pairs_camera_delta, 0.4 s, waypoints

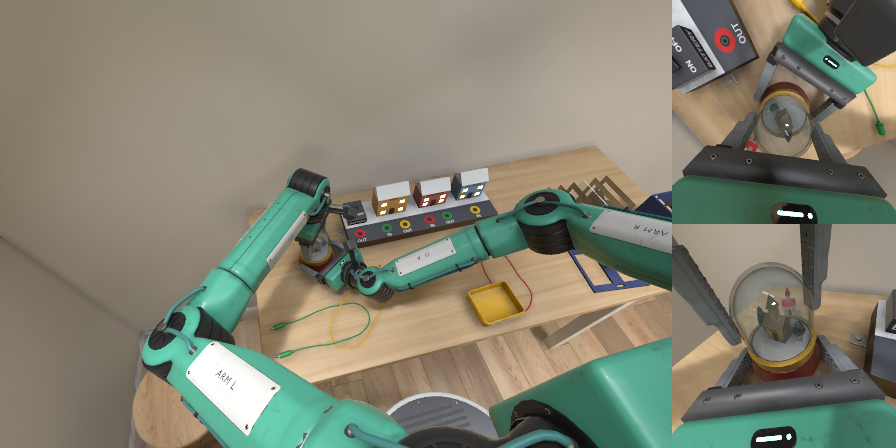R -50 87 925, -69 -27 68, 67 -60 44, 96. L -55 48 879, 2 59 81, -35 76 -55, 80. Base. Camera 817, -1 -59 -81

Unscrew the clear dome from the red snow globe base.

R: position x=+1 y=-2 z=+2 rotation rx=+0.1 ry=+0.5 rz=+0.8 grip=-10 | L: position x=+1 y=+0 z=-1 rotation rx=-0.6 ry=-26.2 rz=-35.7 grip=-8 | base forward=+0 left=+0 turn_left=+0.0
